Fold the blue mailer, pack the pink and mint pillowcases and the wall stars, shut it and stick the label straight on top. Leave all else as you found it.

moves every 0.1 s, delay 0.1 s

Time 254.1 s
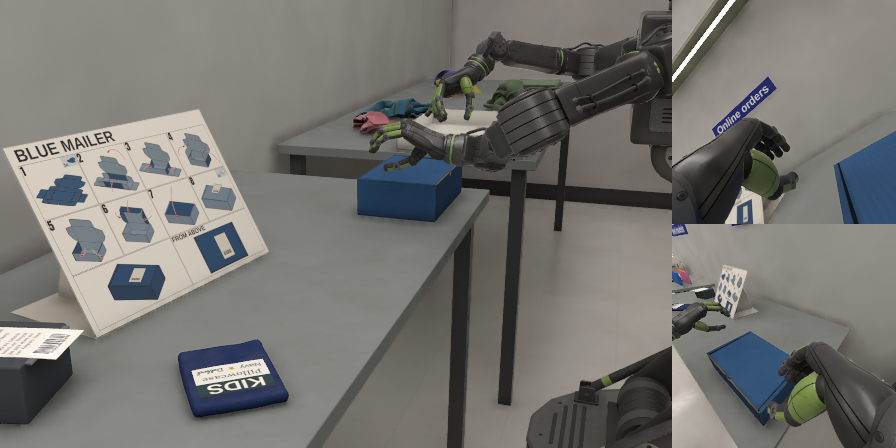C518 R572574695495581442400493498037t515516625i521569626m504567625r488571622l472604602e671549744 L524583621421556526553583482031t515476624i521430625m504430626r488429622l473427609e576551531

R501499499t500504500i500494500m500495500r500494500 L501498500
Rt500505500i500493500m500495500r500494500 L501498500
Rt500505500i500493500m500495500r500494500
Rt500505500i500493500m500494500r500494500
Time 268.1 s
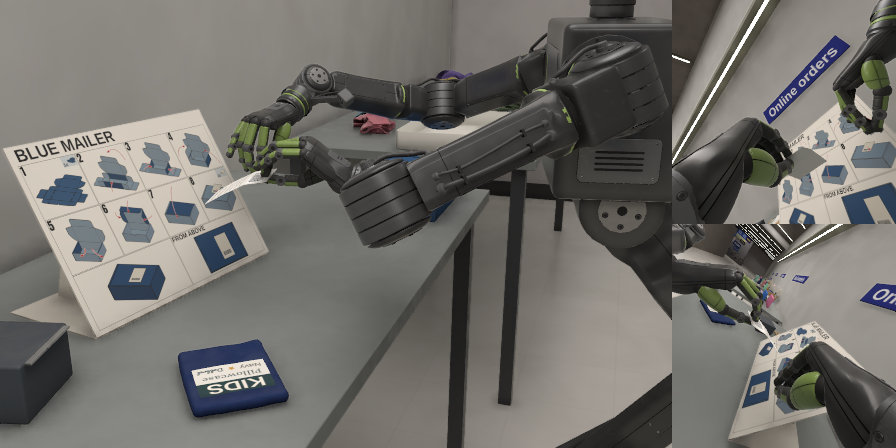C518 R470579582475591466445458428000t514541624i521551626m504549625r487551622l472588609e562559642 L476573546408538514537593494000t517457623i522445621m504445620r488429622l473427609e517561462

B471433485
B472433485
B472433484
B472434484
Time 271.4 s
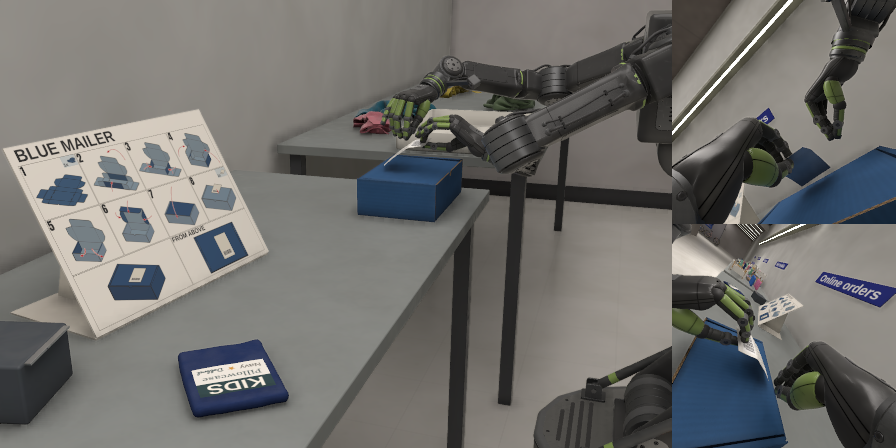C518 R542584684470591471434458437000t514541624i521551626m504549625r487551622l472588609e644561728 L551584659412538529536593488000t517457623i522445621m504445620r488429622l473427609e579567571

L501499499
hold
L499500499
R500499498
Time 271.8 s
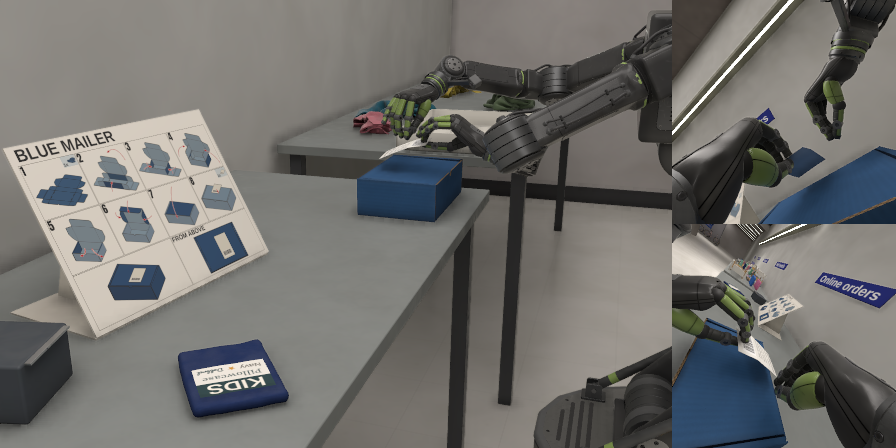C518 R543584684469591471434458437000t514541624i521551626m504549625r487551622l472588609e644561728 L551584659412538529536593488000t517457623i522445621m504445620r488429622l473427609e579567571

L500499499
hold
hold
R498500493 L502502499499500501500
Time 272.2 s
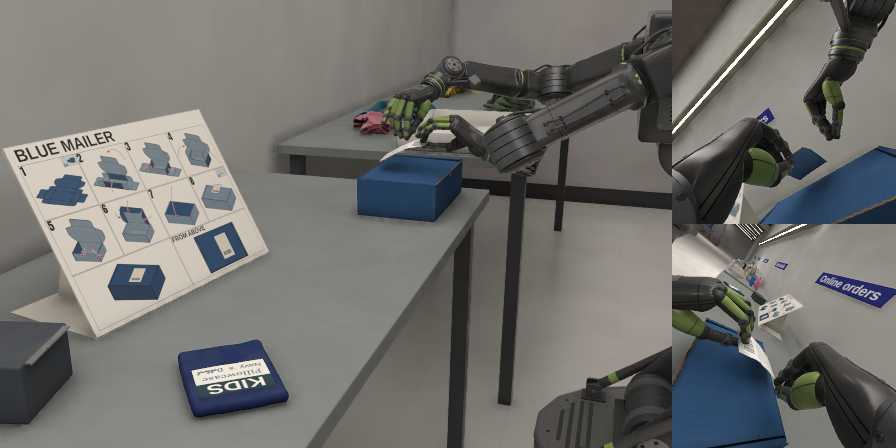C518 R542584684469591471434458437000t514541624i521551626m504549625r487551622l472588609e644561728 L551584659412538529536593488000t517457623i522445621m504445620r488429622l473427609e579567571

R495502487 L503505498498500501500
R493503484 L504506497497500501500
R493502485 L504506496497500501500
R494502485 L504506497497500501500
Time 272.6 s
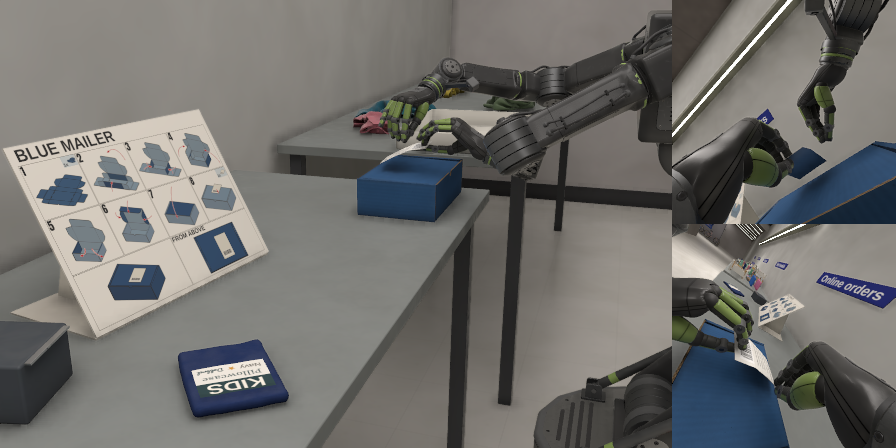C518 R540585679470591471434458437000t514541624i521551626m504549625r487551622l472588609e640562725 L552586658411537528534593485000t517457623i522445621m504445620r488429622l473427609e580568570

R494502485 L504506498498500501500
R494503485t501503499 L504507498
R494503485500501500500 L503507498
R494502485 L503506498
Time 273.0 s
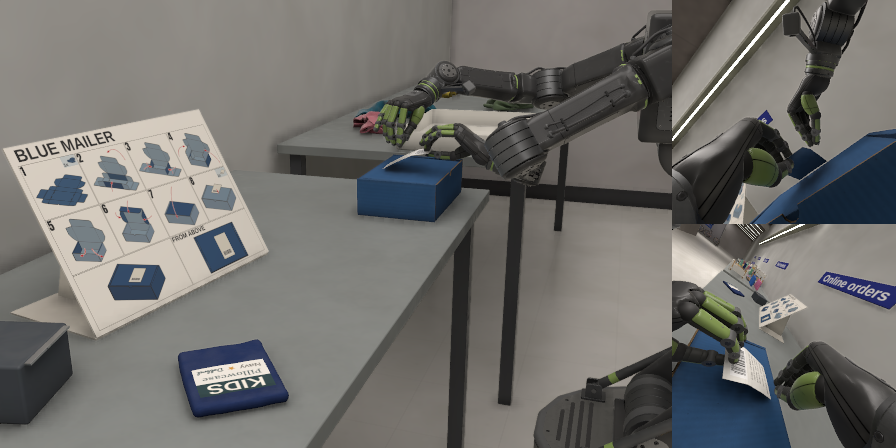C518 R537587673470591471434458438000t514541624i521551626m504549625r487551622l472588609e637562721 L553589657411537527533593483000t517457623i522445621m504445620r488429622l473427609e581570570

R494502485 L503506499
R494502486 L503507499
R495503486 L503506499e500501503
R498506491e496500495 L502503499
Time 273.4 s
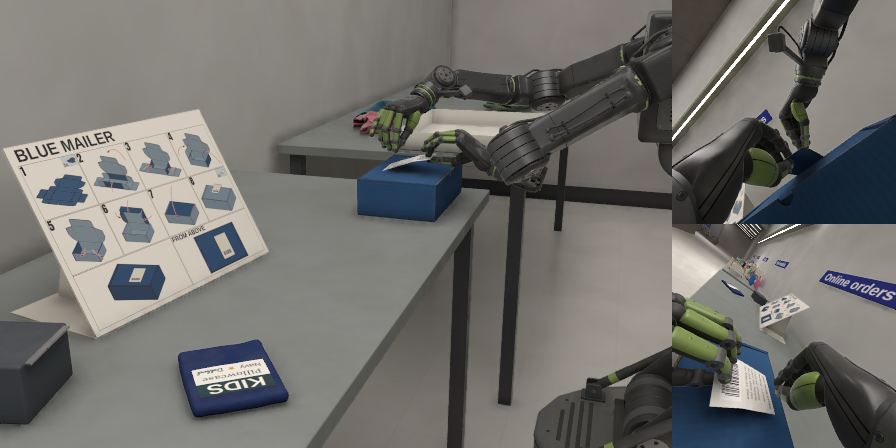C518 R534588667469591471434458438000t515541624i521551626m504549625r487551622l472588609e634563717 L554593657411537527533593483000t517457623i522445621m504445620r488429622l473427609e582572571

R500508496
R501509499
R502510498
R502510498
